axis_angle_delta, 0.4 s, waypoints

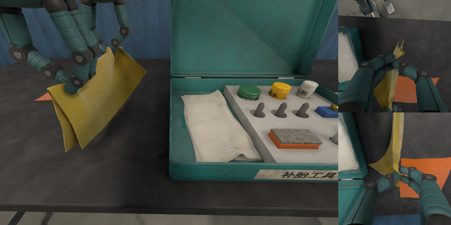R 565 -75 153, 0 1 -100, 45 89 1, 0, tips 0 4 141, 12 16 144, -12 19 145. L 420 10 147, 0 0 -100, 46 89 0, 0, tips 0 3 140, 12 -7 144, -12 -7 144. Base. Head -26 37. Camera 186 -37 235, 72 -35 -60, -43 -90 0

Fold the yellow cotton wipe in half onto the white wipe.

right position: 1.0 2.4 -0.1; rotation: 0.19 -0.95 0.23 0.1; thumb: 0.0 2.0 -1.5; index: 0.0 -1.7 -0.7; middle: 0.0 -2.2 -0.9
left position: 1.1 2.4 0.0; rotation: 0.97 0.25 -0.04 0.1; thumb: 0.0 -1.7 -1.1; index: 0.0 1.8 -0.9; middle: 0.0 1.8 -0.9
base: -1.0 -2.3 0.0
